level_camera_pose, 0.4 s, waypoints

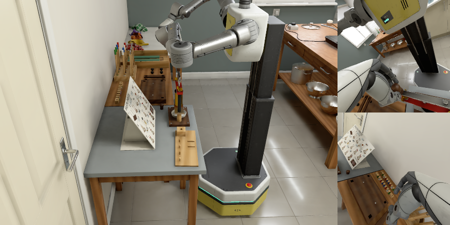R -29 635 2121, 0 100 0, -90 0 -44, 20, tips 16 26 122, 17 76 123, 7 47 80, -11 43 71. L 57 664 1684, 0 100 1, -75 1 -67, 19, tips 15 -31 134, 25 -67 135, 6 -67 135, -11 -47 60. Base. Camera 1007, 0 51 86, 100 0 0
R493659780500600500410500456020t500500500i500500500m500500500r500500500 L514666671500600501425501433019t500500500i500500500m500500500r500500500 B500500500

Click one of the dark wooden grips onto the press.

Ri500501500 L514667671500600501425501433004t501474491i498513496m500512495r500501501
